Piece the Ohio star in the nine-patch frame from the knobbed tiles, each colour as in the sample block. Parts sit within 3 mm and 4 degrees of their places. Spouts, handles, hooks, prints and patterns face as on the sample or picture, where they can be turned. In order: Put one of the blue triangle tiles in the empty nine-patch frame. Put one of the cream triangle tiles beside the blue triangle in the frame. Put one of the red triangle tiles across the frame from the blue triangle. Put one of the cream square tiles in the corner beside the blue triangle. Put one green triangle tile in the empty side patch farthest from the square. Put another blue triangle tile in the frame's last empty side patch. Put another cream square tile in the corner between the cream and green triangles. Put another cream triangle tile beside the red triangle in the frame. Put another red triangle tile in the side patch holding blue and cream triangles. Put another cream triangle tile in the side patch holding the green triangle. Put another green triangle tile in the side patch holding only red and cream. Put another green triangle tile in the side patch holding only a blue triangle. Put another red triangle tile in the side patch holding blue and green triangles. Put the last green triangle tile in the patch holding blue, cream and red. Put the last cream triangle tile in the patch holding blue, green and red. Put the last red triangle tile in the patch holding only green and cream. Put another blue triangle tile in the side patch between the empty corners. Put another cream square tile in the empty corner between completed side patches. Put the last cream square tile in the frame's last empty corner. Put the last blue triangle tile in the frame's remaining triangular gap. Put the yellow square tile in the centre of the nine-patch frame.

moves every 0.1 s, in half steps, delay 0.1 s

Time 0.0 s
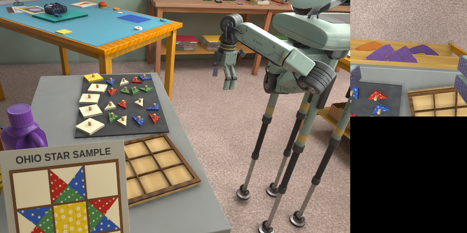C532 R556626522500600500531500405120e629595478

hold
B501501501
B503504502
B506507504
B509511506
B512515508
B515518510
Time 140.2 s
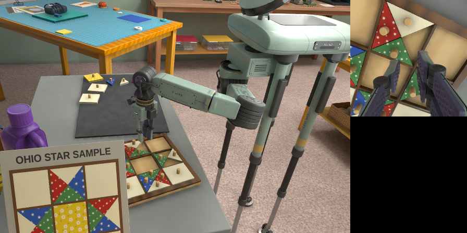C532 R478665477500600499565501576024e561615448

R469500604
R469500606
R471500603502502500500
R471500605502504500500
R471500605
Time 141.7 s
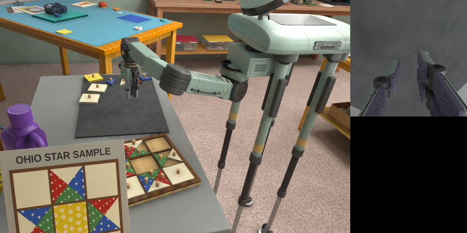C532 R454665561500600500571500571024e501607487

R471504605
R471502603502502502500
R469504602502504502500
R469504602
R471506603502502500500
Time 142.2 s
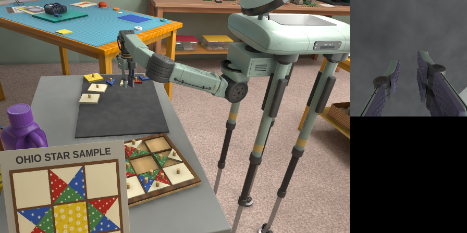C532 R446666590500600500573500569024e488608513

R471506603502502500500
R470508600500504502500
R469510604500504502500
R473512595
R478510579502502502500
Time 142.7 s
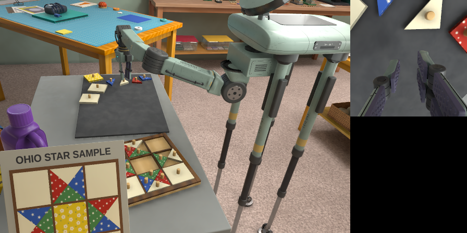C532 R439668618501600499574500567024e485613543

R481508558
R487506540502502502500
R491504519
hold
R498502500
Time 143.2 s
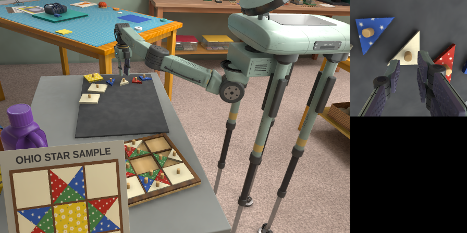C532 R435669629500600500575500566024e486616555

R500500500500502500500
R500500500
hold
R500508500
R498522500
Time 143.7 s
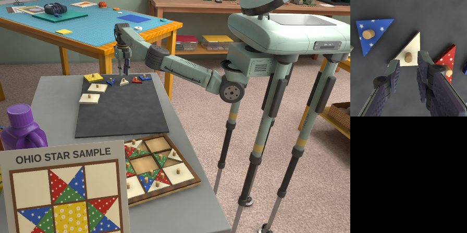C532 R435670630500600500576500565024e486616555

R498532500
R498536500
R500528500500500500476
R500520500
R500510500
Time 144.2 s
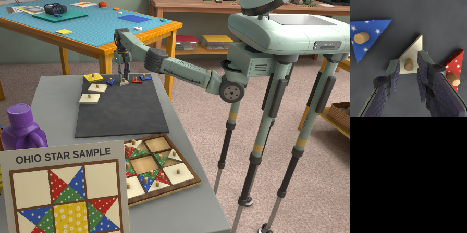C532 R435677630500600500576500565023e485620554

R500504500
hold
hold
hold
hold
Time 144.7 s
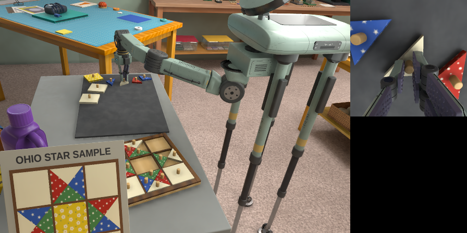C532 R435678630500600500576500565011e485620554

R500490500
R500478498
R501462486500498500500
R502454468
R505458436500496500500
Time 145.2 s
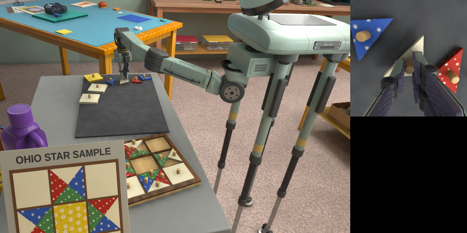C532 R435673627500600500575500566010e485616551

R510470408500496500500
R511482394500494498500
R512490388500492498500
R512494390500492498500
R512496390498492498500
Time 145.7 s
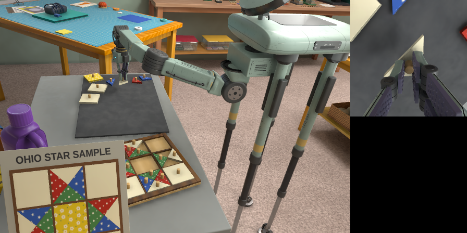C532 R438666602499600501572500570010e486610522

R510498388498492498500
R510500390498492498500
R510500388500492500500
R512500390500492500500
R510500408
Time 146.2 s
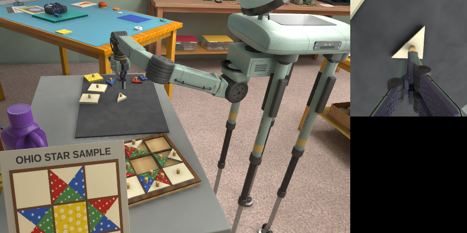C532 R441666573499600501566500575000e495608496

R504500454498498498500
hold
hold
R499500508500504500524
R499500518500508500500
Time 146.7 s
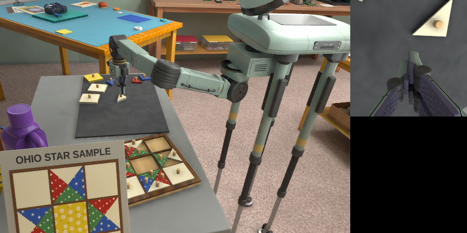C532 R441666564500600500565500576000e497608493

R495508538500510500500
R492514553500514500500
R491516561500516500500
R493514564500514500500
R495510548500512500500
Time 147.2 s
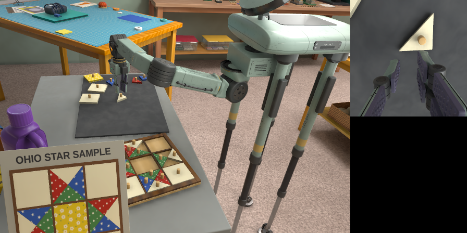C532 R440669576500600500574500568024e491610503

R496506532500510500500
R498502514
hold
hold
R500514498
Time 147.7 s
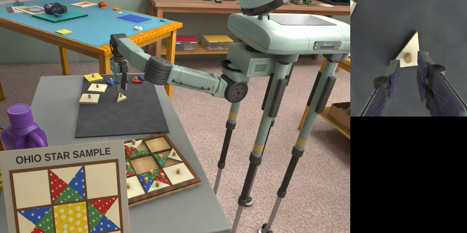C532 R439670582500600500577500563024e489611507

R498528498
R498536498
R500534500500500502476
R500526500
R500514500
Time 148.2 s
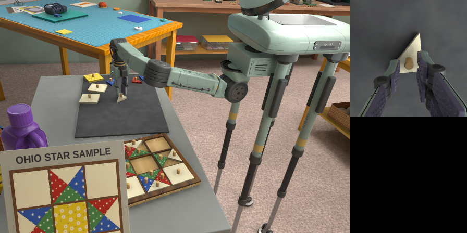C532 R439677582500600500577501563020e489615506

R500506500
R500504500
hold
hold
R500494500
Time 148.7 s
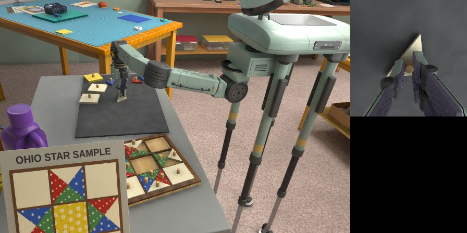C532 R439678582499600500577501564010e489615506

R500482498
R501464486
R504452468500498500500
R507456438500496498500
R510468410500494498500
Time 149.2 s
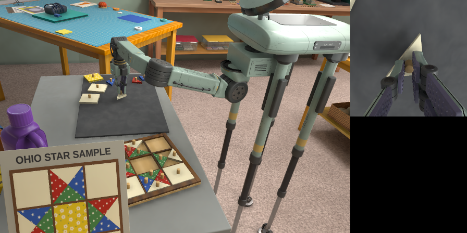C532 R440670577499600500577501564010e492610501

R511480392500492498500
R512488390500492500500
R511494392500492500500
R511496392498492500500
R511498392498490498500
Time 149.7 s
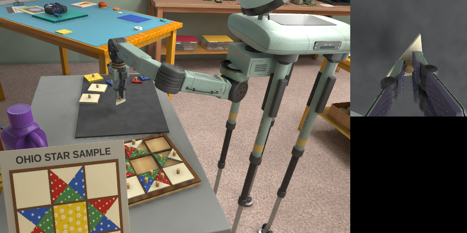C532 R443666548499600501572500570010e506608480

R511498392500490498500
R512500390500490500500
R512500390500492500500
R511500392498492500500
R510500390498490500500
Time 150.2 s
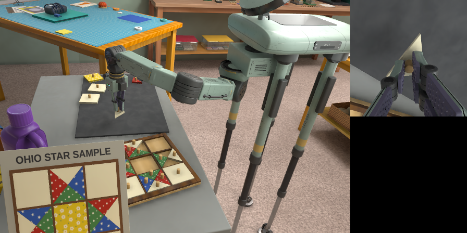C532 R446666519499600501566500575010e521609465

R512500390498490500500
R512500388500490500500
R512500390500492500500
R511502392498492500500
R511502392498490500500
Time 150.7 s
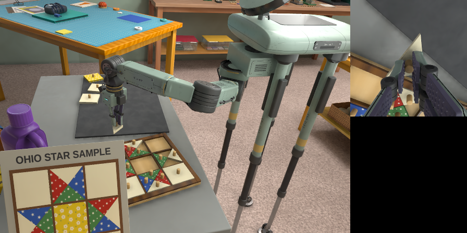C532 R449666490499600501559500581010e534611456

R512502390500490500500
R512502390500492500500
R512504390498492500500
R512504390498490500500
R511506392498490500500
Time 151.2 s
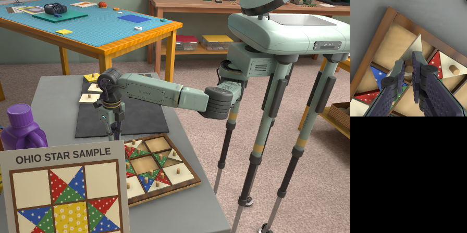C532 R452666460500600500552500585010e542614452

R509506404500490500500
R508504424500492500500
R505502450498494500500
R504502466498494500500
R501502484
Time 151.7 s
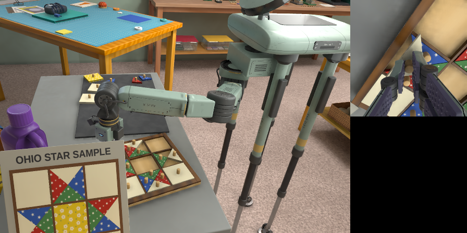C532 R454667440500600500545500589010e543616452

hold
hold
hold
R500512500
R500526500
